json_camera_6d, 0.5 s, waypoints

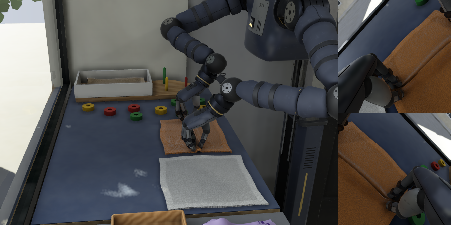R 65 24 1425, -1 93 38, -96 10 -26, 6, tips 15 30 125, 21 49 125, 4 52 126, -12 47 122, -28 52 109. L 80 98 1258, -2 91 42, 99 7 -11, 6, tips 15 -27 125, 21 -47 124, 4 -50 125, -13 -47 122, -28 -49 109. Base. Camera 1544, 1 -92 -40
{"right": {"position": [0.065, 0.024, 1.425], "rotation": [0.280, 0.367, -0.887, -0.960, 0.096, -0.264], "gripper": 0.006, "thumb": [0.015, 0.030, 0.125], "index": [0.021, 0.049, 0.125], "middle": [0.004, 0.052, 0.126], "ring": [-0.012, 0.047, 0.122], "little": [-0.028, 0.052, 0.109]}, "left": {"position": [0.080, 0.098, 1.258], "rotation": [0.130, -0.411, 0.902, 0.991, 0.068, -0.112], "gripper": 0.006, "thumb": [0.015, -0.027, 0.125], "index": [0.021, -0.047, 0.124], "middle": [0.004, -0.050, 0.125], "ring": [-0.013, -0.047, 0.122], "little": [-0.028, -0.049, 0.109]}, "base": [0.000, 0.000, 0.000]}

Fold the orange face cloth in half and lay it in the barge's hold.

{"right": {"position": [0.066, 0.026, 1.428], "rotation": [0.280, 0.372, -0.885, -0.960, 0.100, -0.261], "gripper": 0.000, "thumb": [0.019, 0.068, 0.110], "index": [0.020, 0.033, 0.118], "middle": [0.004, 0.044, 0.121], "ring": [-0.012, 0.047, 0.122], "little": [-0.028, 0.049, 0.109]}, "left": {"position": [0.081, 0.102, 1.258], "rotation": [0.128, -0.410, 0.903, 0.992, 0.062, -0.112], "gripper": 0.000, "thumb": [0.019, -0.063, 0.111], "index": [0.019, -0.031, 0.116], "middle": [0.005, -0.042, 0.121], "ring": [-0.013, -0.047, 0.122], "little": [-0.028, -0.050, 0.109]}, "base": [0.000, 0.000, 0.001]}
